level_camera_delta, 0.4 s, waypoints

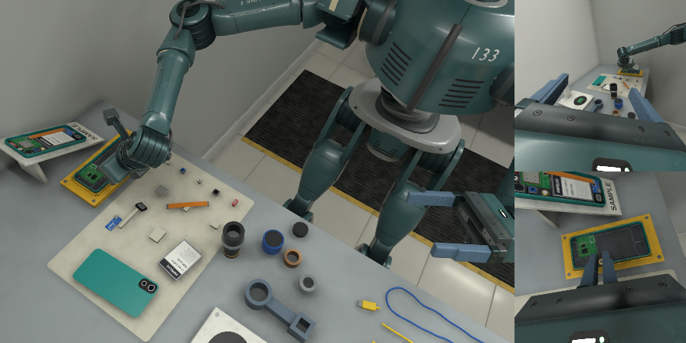R -246 723 514, -52 78 35, 54 -1 84, 10. L 313 497 283, -100 7 4, 7 36 93, 110. Base. Camera 773, 9 81 58, 99 -11 0

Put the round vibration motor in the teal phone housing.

R483510492499499501499 L500500500 B500500500
